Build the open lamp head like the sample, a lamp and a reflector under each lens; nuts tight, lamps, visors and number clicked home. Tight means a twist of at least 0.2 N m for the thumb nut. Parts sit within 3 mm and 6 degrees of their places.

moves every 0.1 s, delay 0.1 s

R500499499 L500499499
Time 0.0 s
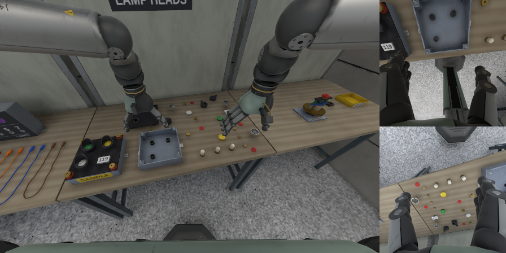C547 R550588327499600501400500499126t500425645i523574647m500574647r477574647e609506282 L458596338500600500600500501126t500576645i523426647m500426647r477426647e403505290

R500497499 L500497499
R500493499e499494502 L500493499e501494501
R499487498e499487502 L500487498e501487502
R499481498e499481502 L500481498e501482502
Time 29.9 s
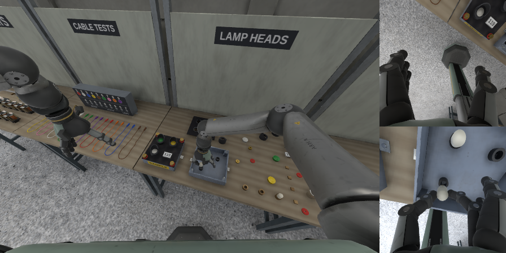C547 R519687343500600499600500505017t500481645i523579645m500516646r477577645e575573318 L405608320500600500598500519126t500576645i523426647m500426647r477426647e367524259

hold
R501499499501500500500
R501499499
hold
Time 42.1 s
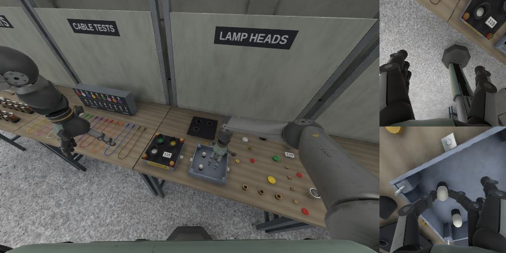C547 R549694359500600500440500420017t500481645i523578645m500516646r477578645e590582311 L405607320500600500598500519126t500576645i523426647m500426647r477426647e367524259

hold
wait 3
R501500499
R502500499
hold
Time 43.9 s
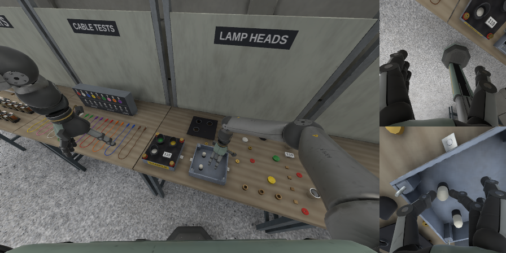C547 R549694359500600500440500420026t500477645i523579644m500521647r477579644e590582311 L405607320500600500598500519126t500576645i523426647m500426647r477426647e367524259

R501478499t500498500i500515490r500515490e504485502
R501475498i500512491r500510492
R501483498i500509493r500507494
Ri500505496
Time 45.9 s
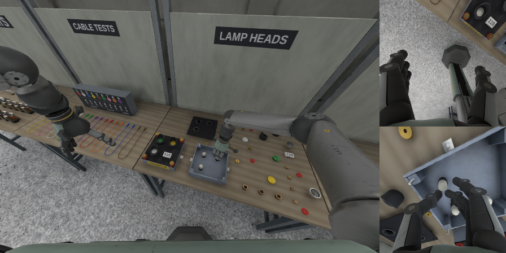C547 R549684359500600500440500420004t500490645i523521652m500512647r477517650e593576311 L405608320500600500598500519126t500576645i523426647m500426647r477426647e367524259

Ri500490495
Ri500493495
Ri500494496
hold
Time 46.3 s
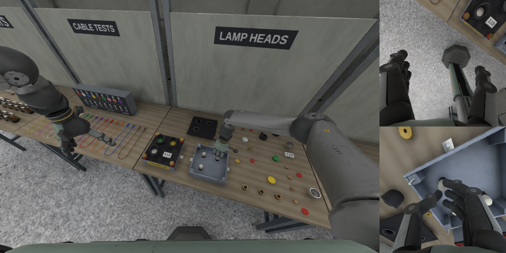C547 R549684359500600500440500420004t500490645i523507646m500512647r477505645e593576311 L405608320500600500598500519126t500576645i523426647m500426647r477426647e367524259

R500503500
R500507500
R501508500
R501508499
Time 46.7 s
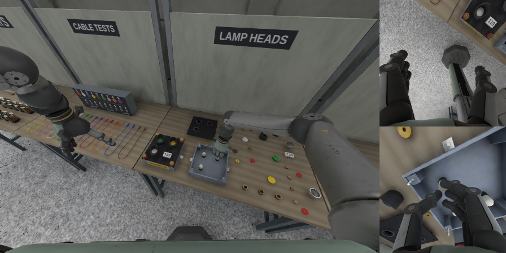C547 R549687359500600500440500420004t500490645i523504645m500512647r477505645e592578312 L405608320500600500598500519126t500576645i523426647m500426647r477426647e367524259

R500508499
R500509499
R500509499
R502510499
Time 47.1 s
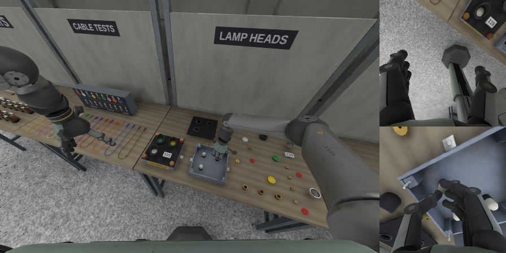C547 R549690359500600500440500420004t500490645i523504645m500511646r477505645e591580312 L405608320500600500598500519126t500576645i523426647m500426647r477426647e367524259

R502513499t500501500
R503516499m500500503
R502516499t500501500
Rt500500501m500496502
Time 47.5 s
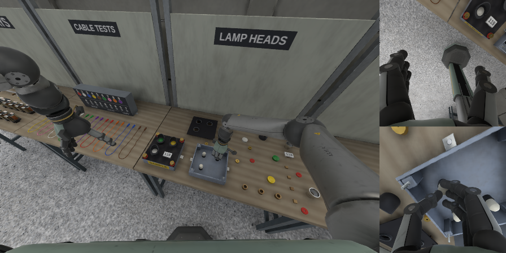C546 R549691361500600501440500420005t500491644i523504645m500514647r477505645e590581313 L405608321500600500598500519126t500576645i523426647m500426647r477426647e367524261

Rt500498503m500491500
hold
hold
R502516497
hold
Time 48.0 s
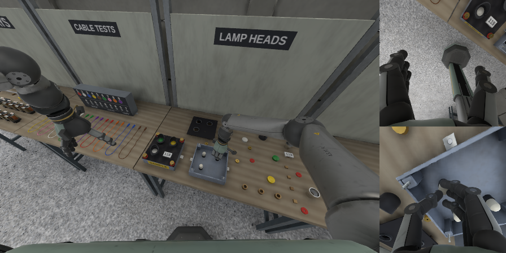C546 R549691362500600501440500420006t500492644i523504645m500515649r477505645e590581314 L405608322500600500598500519126t500576645i523426647m500426647r477426647e367524262

R502517497
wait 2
R502507497
R501497497
R496490500t500499500m500496497
R489485502t500500499m500499497
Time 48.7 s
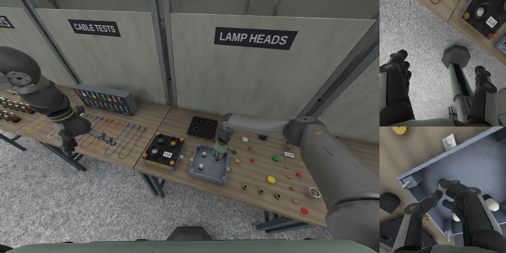C547 R549690360500600500440500420006t500490646i523504645m500513649r477505645e591580313 L405608321500600500598500519126t500576645i523426647m500426647r477426647e367524260

R477488505m500501497
R465494507m500501499
R460498510
R461500511m500500501
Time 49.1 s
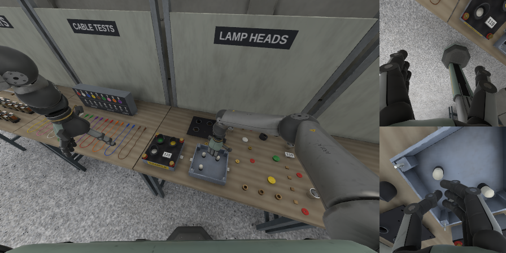C547 R537686363500600500440500420003t500490645i523504645m500511646r477505645e579579316 L405607320500600500598500519126t500576645i523426647m500426647r477426647e366524259

R472505508
R485509504
R496509501
R500508499
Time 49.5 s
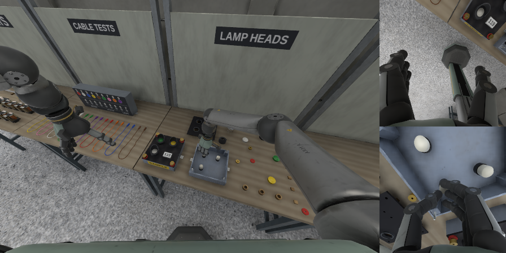C547 R527688366500600500440500420003t500490645i523504645m500511647r477505645e570581316 L405608320500600500598500519126t500576645i523426647m500426647r477426647e367524259

R501509498
R502512498m500501501
R503515500m500503503
R504517500m500504504
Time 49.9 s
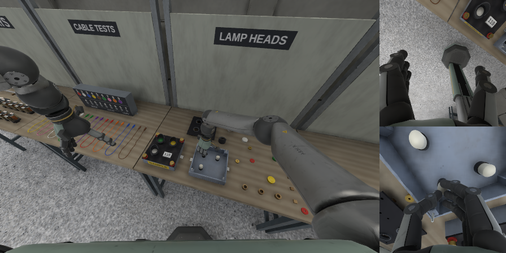C546 R526690367499600500440500420001t500490645i523504645m500509644r477505645e567583318 L405607321500600500598500519126t500576645i523426647m500426647r477426647e367524260

R504516501m500502504
R504516501t500501501m500500504
Rm500499504
Rt500502501m500497503
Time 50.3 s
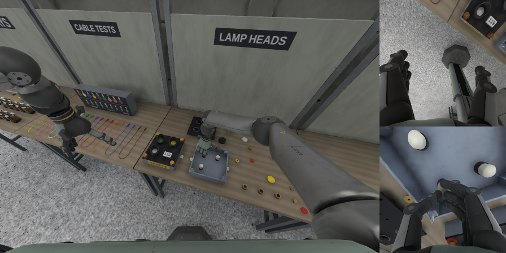C546 R526690368499600500440499420001t500490645i523504645m500509643r477505645e567584318 L405608322500600500598500519126t500576645i523426647m500426647r477426647e367524262

R504515501m500495503
R504506500
R503497499
R502491495t500500499m500504502
R499488486m500507501e513490501
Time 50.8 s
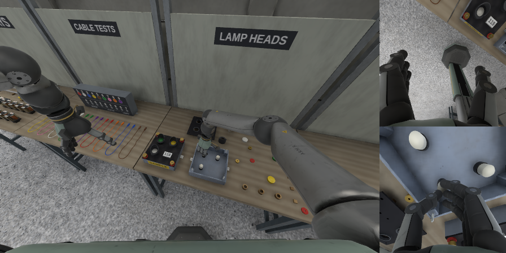C546 R526689367500600499440499420000t500491646i523504645m500508647r477505645e568582317 L405608321500600500598500519126t500576645i523426647m500426647r477426647e368524261

R494489472m500506500
R491493461m500502500
R489498457m500499500
R490501461m500498500
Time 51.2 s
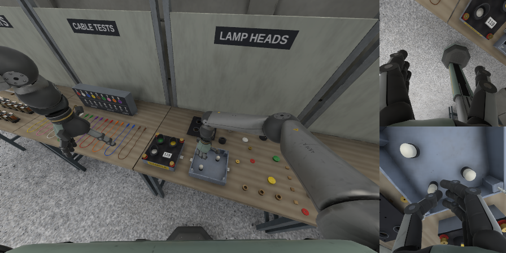C547 R523686354500600500440500420005t500490645i523504645m500513647r477504645e577581316 L405607320500600500598500519126t500576645i523426647m500426647r477426647e367525259

R493505473
R496508484
R498509492
R500509496
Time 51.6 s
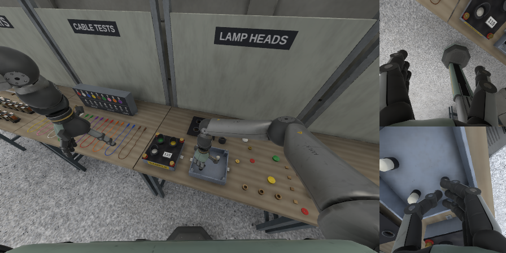C547 R520688344500600500440500420003t500490645i523504645m500511647r477504645e578583315 L405608321500600500598500519126t500576645i523426647m500426647r477426647e367524259

R501509498
R502509499
R503512499
R503514500
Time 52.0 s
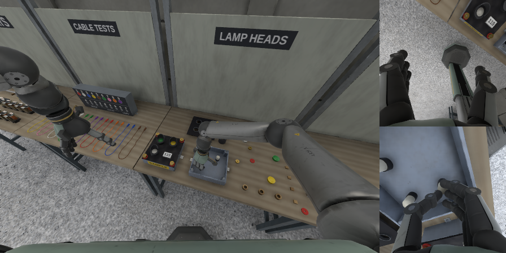C546 R519691344500600500440500420004t500490645i523504645m500512646r477504645e578585315 L405608321500600500598500519126t500576645i523426647m500426647r477426647e367524260

hold
Rt500498502m500495499
R502512498t500497504m500492498
Rt500495505m500488497
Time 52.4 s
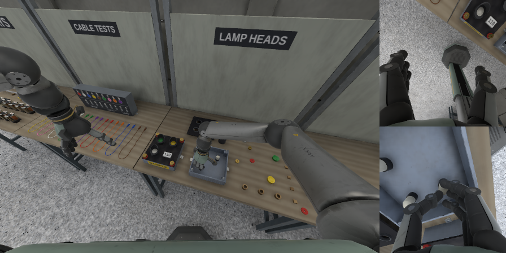C546 R519691345500600500440500420005t500492643i523504645m500515647r477504645e577585315 L405608321500600500598500519126t500576645i523426647m500426647r477426647e367524261

hold
R502515497
R502517497
Rt500498501m500495499
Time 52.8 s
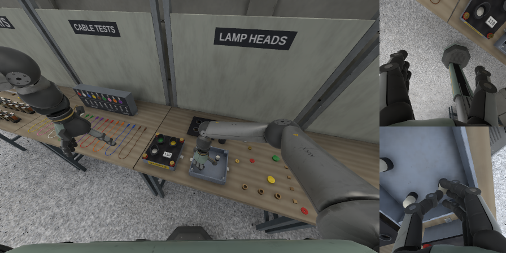C546 R519691345500600501440501420005t500492644i523504645m500515648r477504645e577585316 L405608321500600500598500519126t500576645i523426647m500426647r477426647e367524261

Rt500497501m500492498
Rt500496500m500489496
Rt500495501m500486495
R502514497t500494503m500483495
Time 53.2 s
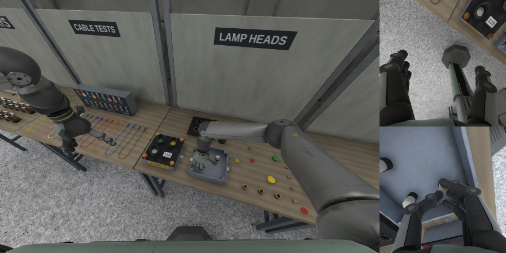C546 R519691345500600501440500420006t500491643i523504645m500515647r477504645e577585316 L405608321500600500598500519126t500576645i523426647m500426647r477426647e367524261

R503506498t500495505
R503497499
R504488500
R504480500t500503500m500501499
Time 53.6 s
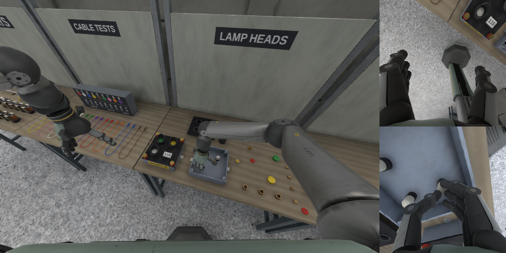C547 R519690343500600500440500420003t500488646i523504645m500509647r477504645e578585315 L405608321500600500598500519126t500576645i523426647m500426647r477426647e367524260

R503476499m500506501e503484504
R501479498t500504498
R501488498
hold
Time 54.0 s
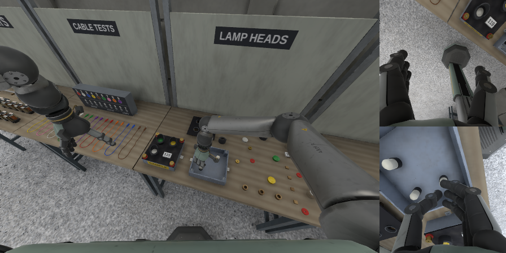C547 R519681343500600500440500420002t500490645i523504645m500511646r477504645e580579315 L405607320500600500598500519126t500576645i523426647m500426647r477426647e367524259

hold
hold
R501500499
hold
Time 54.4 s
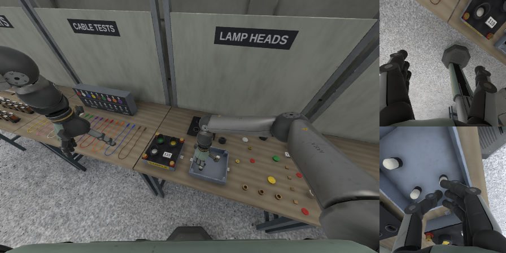C547 R520681343500600500440500420003t500491645i523504645m500511646r477504645e580578315 L405608320500600500598500519126t500576645i523426647m500426647r477426647e367524259

R501499498t500496501i500503501m500503501r500503501
Rt500481506i500520506m500518505r500519506
Rt500461507i500543508m500540506r500543508
Rt500443501i500552504m500547502r500550505
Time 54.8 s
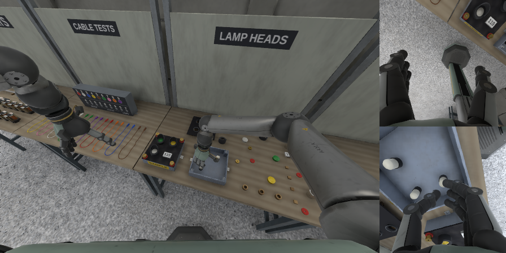C547 R519681343500600500440500420021t500482648i523514648m500521649r477514648e580578316 L405608320500600500598500519126t500576645i523426647m500426647r477426647e367524259

Rt500451496i500550497m500546495r500545498
Rt500465493i500534494r500534494
Rt500481494
hold
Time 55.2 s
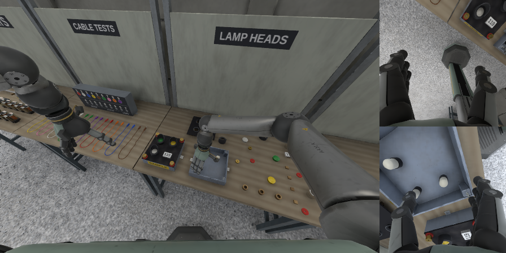C547 R519681343500600500440500420122t500431648i523570649m500570648r477567649e580578315 L405608320500600500598500519126t500576645i523426647m500426647r477426647e367524259

Rr500504498
R505494498t500501499i500497499m500497500r500498499
R513484496t500506499i500493499m500493500r500494499
R526483492500501500500t500509500i500491500m500490500r500491500
